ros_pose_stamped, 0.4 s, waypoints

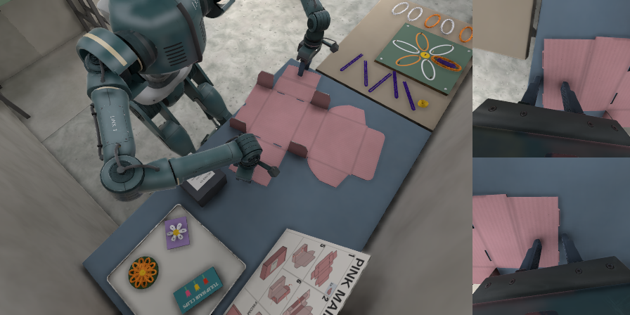R 449 -166 14, -3 7 -100, 29 -95 -7, 40. L 391 356 14, -1 -7 -100, -7 -100 7, 40. Base. Camera 614 -437 782, -27 35 -90, 83 56 -4
right_pose: {position: {x: 0.4490, y: -0.1662, z: 0.0143}, orientation: {x: -0.988, y: -0.147, z: 0.009, w: 0.036}}
right_gripper: {position: 0.0404}
left_pose: {position: {x: 0.3908, y: 0.3559, z: 0.0141}, orientation: {x: 0.999, y: -0.035, z: -0.002, w: 0.035}}
left_gripper: {position: 0.0404}
base: {forward: 0.0000, left: 0.0000, turn_left: 0.000}

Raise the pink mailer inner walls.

right_pose: {position: {x: 0.4480, y: -0.1581, z: 0.0153}, orientation: {x: -0.989, y: -0.145, z: 0.010, w: 0.041}}
right_gripper: {position: 0.0403}
left_pose: {position: {x: 0.3922, y: 0.3467, z: 0.0151}, orientation: {x: 0.999, y: -0.034, z: -0.002, w: 0.040}}
left_gripper: {position: 0.0402}
base: {forward: -0.0004, left: 0.0000, turn_left: 0.000}
